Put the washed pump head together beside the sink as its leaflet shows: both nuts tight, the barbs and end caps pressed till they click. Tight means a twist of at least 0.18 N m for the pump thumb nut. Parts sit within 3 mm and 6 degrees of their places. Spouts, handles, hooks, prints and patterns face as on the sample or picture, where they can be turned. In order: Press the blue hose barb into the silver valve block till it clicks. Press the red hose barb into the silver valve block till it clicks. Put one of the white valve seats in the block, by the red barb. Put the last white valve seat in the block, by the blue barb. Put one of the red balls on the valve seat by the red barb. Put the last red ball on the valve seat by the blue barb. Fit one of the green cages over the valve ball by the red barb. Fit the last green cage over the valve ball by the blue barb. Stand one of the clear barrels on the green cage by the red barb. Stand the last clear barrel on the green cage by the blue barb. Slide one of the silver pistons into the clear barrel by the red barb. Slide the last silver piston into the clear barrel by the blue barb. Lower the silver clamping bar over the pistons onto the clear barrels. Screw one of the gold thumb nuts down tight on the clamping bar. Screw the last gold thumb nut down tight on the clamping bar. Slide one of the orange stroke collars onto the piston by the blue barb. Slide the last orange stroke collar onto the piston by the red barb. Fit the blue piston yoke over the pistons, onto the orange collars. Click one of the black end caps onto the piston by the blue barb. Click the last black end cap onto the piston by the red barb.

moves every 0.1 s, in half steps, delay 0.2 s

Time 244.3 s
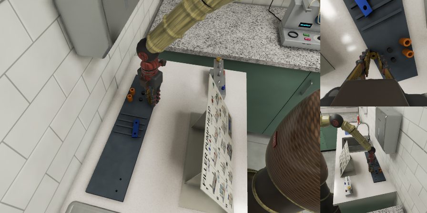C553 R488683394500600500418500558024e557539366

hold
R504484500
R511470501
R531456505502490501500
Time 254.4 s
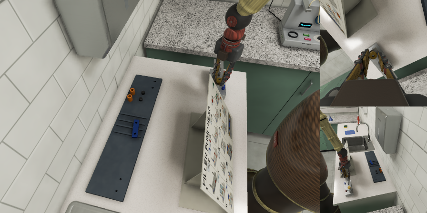C553 R562661407500600500419500559030e601501370

R501496498499384502487
R503496499502394501500
R504496497502412501500
R502498496500446500500
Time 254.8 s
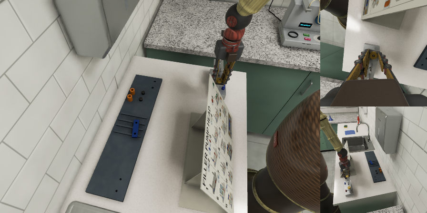C553 R562661407500600500402500481030e601501371

hold
hold
hold
hold
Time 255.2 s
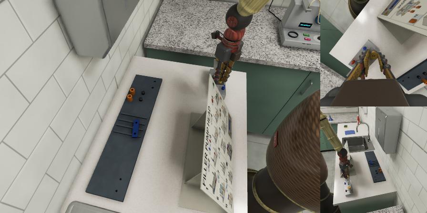C553 R562661406500600500418500443025e601501370

hold
R503496499500532500500
R503496499500566500504
R503496499500596500500
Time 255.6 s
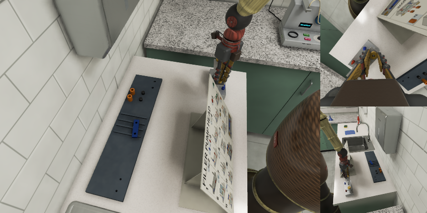C553 R562661406500600500418500443024e601501370

R503496499500610500500
R503496499500618500500
R501496498500620500500
R501496498501620498500
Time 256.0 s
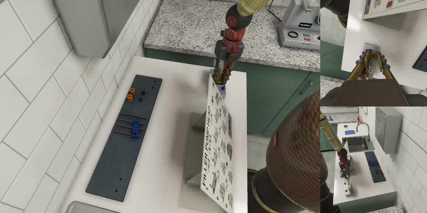C553 R562661406500600500400500498024e601501370

R501496498501620498500
R501496498500620500500
R501496498500620500500
R501496498500620500500
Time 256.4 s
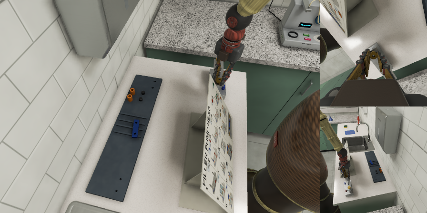C553 R562661406500600501431500572024e601501370

R500496500500620500500
R500496500500620500500
R500496500500620500500
R500496500500620500500
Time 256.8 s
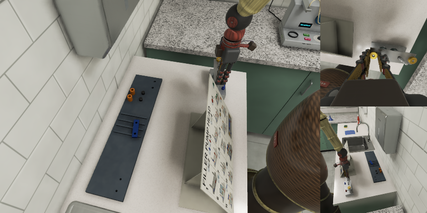C553 R562661406500600500507500600024e601501370

R500496500502620501500
R500496500502620501500
R500496500502620501500
R500496500500620500500
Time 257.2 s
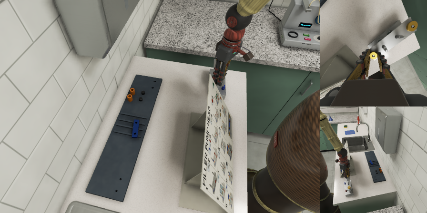C553 R562661406500600500584500554024e601501371

R500496500500620500500
R502496501500618500500
R502496501501616498500
R502494501501598498500
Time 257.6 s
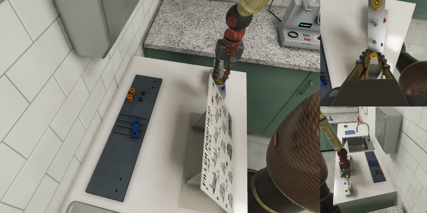C553 R562661406500600500599500484024e601501371

R502494501501576498510
R502494501500542500505
R502494501500510500500
R502494501500474500500
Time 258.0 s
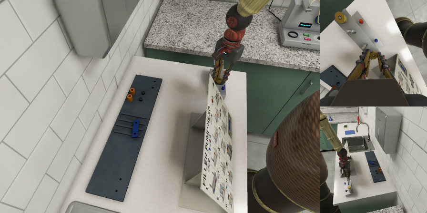C553 R562661406500600500567500425024e601501371

R502496501500446500500
R504498497500416500500
R502498496500396500500
R502498496502384501500
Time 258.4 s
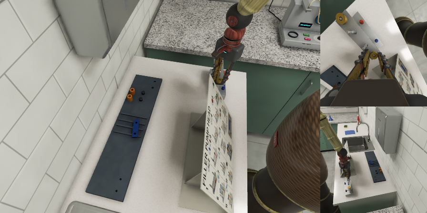C553 R562661407500600500574500433029e601501371

R501498498502382501500
R502496496500380500500
R501496498500380500500
R501496498500380500500
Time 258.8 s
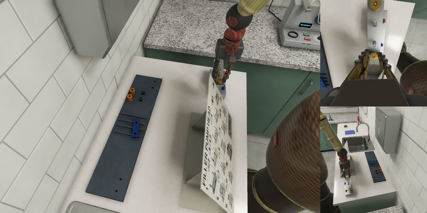C553 R562661407500600500600500502029e601501370

R503498499500382500500
R501496498500382500500
R502498496500382500500
R502496496502380501500
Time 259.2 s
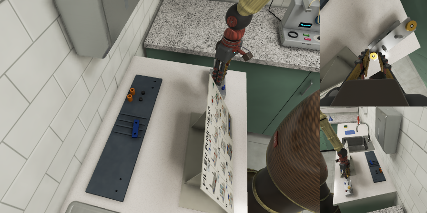C553 R562661407500600500566500575029e601501370

R504498497502380501500
R503496499500382500500
R501498498500382500500
R501496498500382500500
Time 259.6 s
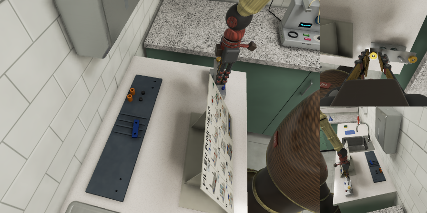C553 R562661406500600501479499598029e601501370

R502496496500380500500
R501496498500380500500
R501498498499380502500
R503498499499382502500
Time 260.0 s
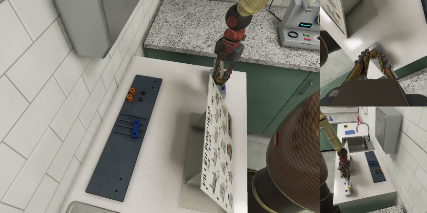C553 R562661406500600500420500560029e601501370

R503496499500384500488
R502496496502394501500
R502496496500412500500
R502496496500448500500
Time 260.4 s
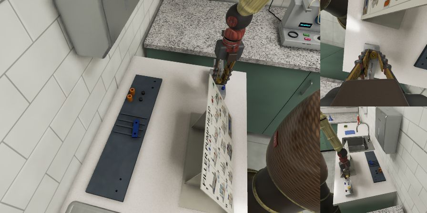C553 R562661407500600500402500482029e601501371

hold
hold
R503496499500500500500
hold
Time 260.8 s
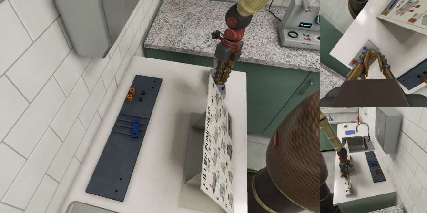C553 R562661406500600500417500444025e601501370

hold
R503496499500500500504
hold
hold
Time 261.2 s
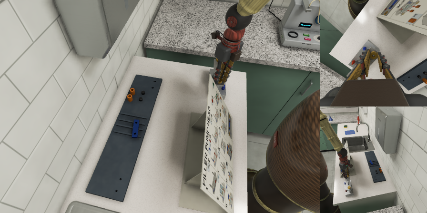C553 R562661406500600500417500444024e601501370

R503496499500532500500
R503496499500566500500
R503496499500596500500
R503496499500610500500
R501496498500618500500
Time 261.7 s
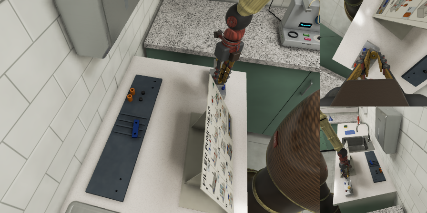C553 R562661406500600500405500470024e601501370

R501496498500620500500
R501496498500620500500
R501496498500620500500
R501496498500618500500
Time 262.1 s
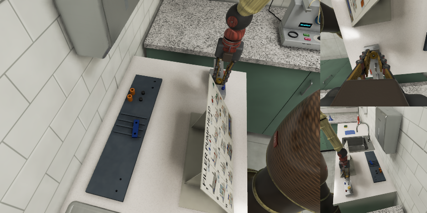C553 R562661406500600500408500539024e601501370

R501496498500618500500
R500496500500620500500
R500496500500620500500
R500496500500620500500
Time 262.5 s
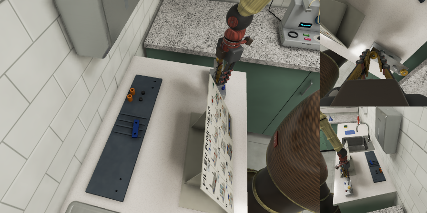C553 R562661406500600500466500594024e601501370

R500496500500620500500
R500496500500620500500
R500496500500618500500
R500496500500618500500
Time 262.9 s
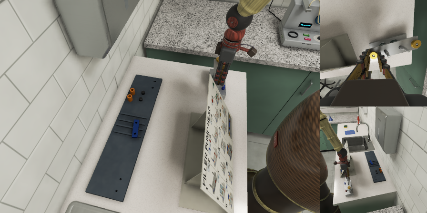C553 R562661406500600500547500588024e601501370

R500496500500620500500
R500496500500620500500
R502496501500620500500
R502496501500620500500
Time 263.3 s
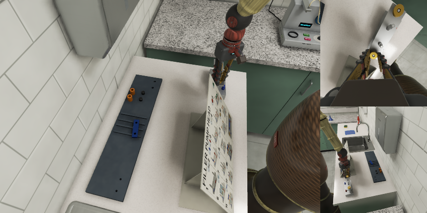C553 R562661406500600500597500526024e601501371

R502496501501616498500
R502496501501598498500
R502496501501576498510
R502494501500542500506
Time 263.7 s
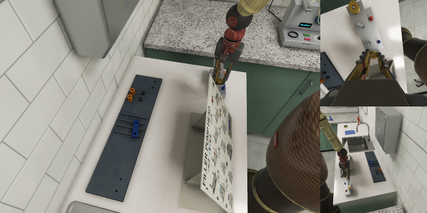C553 R562661406500600500585500447024e601501371

R502494501500510500500
R502496501500476500500
R504498497500446500500
R502498496500416500500
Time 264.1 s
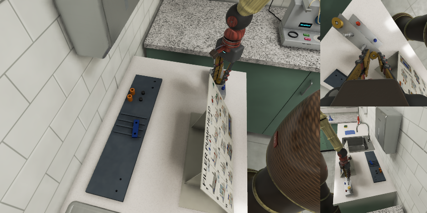C553 R562661407500600500562500421029e601501371

R502496496502394501500
R502496496502384501500
R502496496500382500500
R501498498500382500500
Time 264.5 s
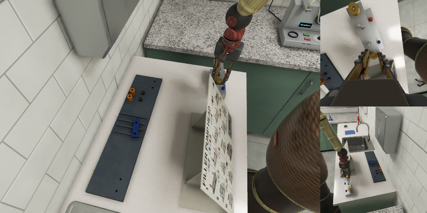C553 R562661407500600500593500462030e601501371

R500498500500382500500
R503498499500382500500
R503496499500382500500
R504496497500382500500
